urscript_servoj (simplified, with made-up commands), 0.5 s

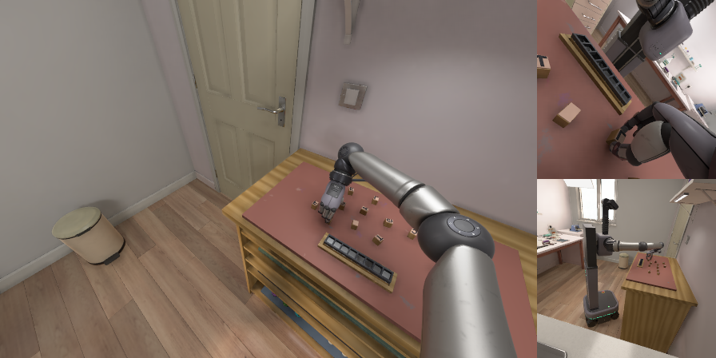R joints 99 37 75 58 -48 -107 -121, 508 -191 892, 0 0 -100, -81 59 0, 8, tips 13 24 104, 13 52 105, 5 37 58, -8 34 52. Torso joints 680. Base. Head 0 40. Camera 136 -2 1363, 76 0 -64, 0 -100 0
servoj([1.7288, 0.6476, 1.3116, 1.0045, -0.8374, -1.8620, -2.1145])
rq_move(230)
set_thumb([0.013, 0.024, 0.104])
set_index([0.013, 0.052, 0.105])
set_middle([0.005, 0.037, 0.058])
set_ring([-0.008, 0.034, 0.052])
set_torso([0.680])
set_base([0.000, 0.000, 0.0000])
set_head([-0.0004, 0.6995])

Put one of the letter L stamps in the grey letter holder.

servoj([1.8581, 0.8537, 1.3482, 1.3449, -0.8179, -1.7930, -1.9749])
rq_move(255)
set_thumb([0.017, 0.054, 0.091])
set_index([0.019, 0.024, 0.091])
set_middle([0.005, 0.037, 0.054])
set_ring([-0.008, 0.034, 0.049])
set_head([0.0012, 0.6997])
